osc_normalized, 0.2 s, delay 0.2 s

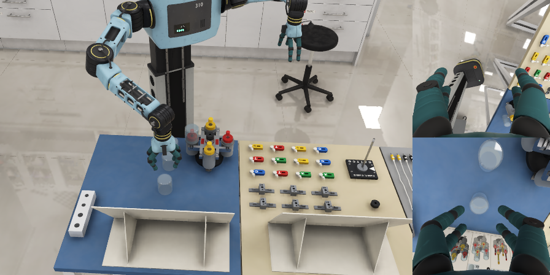R 538 -310 146, -1 1 -100, 31 95 0, 56, tips 19 -36 131, 19 36 131, -19 36 131, -19 -35 131. L 303 389 305, 0 0 -100, 96 -26 0, 112, tips 19 66 131, 19 -66 131, -19 -66 131, -19 66 131. Base. Camera 1500 -667 1226, -64 35 -68, 46 89 2

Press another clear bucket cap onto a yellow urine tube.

[-0.001, 0.002, -0.013, -0.008, -0.009, -0.018, -0.01, 0.000, 0.000, 0.000, 0.000, 0.000, 0.000, 0.000, 0.000, 0.000, 0.000, 0.000, 0.000, 0.000, 0.000, 0.000, 0.000, 0.000, 0.000, -1.00, 0.000, 0.000, 0.000, 0.000, 0.000, 0.000, 0.000, 0.000, 0.000, 0.000, 0.000, 0.000, 0.000, 0.000, 0.000]
